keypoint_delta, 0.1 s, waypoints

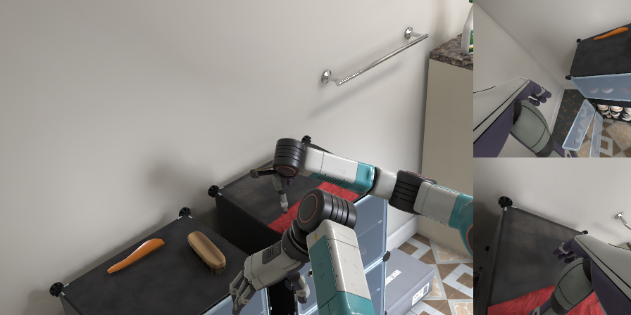R 19 1010 1372, 0 100 0, -7 0 100, 93, tips 15 -10 122, 21 103 119, 4 105 123, -13 106 120, -28 102 98. L -26 809 796, 0 100 0, 100 0 -6, 93, tips 15 10 122, 21 -103 119, 4 -105 123, -13 -106 119, -28 -102 98. Camera 1057, -6 54 84, 99 10 0

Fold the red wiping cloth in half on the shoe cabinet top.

R513496509479500500529500498t500500500i500499500m500500500r500500500l500499500 L500500501
